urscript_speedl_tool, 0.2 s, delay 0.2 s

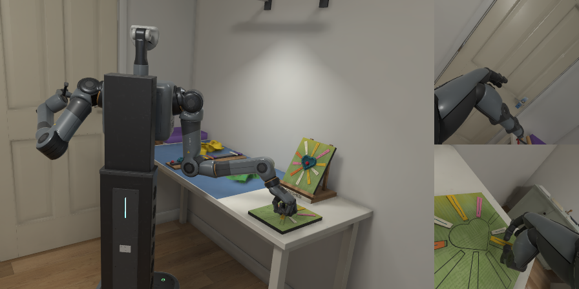R 323 648 1327, 0 100 0, 85 0 -53, 1, tips 17 33 107, 25 57 109, 6 45 63, -13 42 57. L -727 302 1856, 42 12 90, 89 11 -44, 96, tips 17 13 122, 29 -106 123, 6 -107 125, -18 -107 121. Camera 683, 2 27 96, 100 -8 0

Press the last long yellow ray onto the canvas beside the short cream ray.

speedl(in_tool([-0.021, 0.013, 0.045, 0.00, 0.00, 0.00]), a=5) # right
rq_move(255) # right
set_thumb([0.000, 0.000, 0.000]) # right
set_index([0.000, 0.000, 0.000]) # right
set_middle([0.000, 0.000, 0.000]) # right
set_ring([0.000, 0.000, 0.000]) # right
speedl(in_tool([0.000, 0.000, 0.000, 0.00, 0.00, 0.00]), a=5) # left
rq_move(0) # left
set_thumb([0.000, 0.000, 0.000]) # left
set_index([0.000, 0.000, 0.000]) # left
set_middle([0.000, 0.000, 0.000]) # left
set_ring([0.000, 0.000, 0.000]) # left
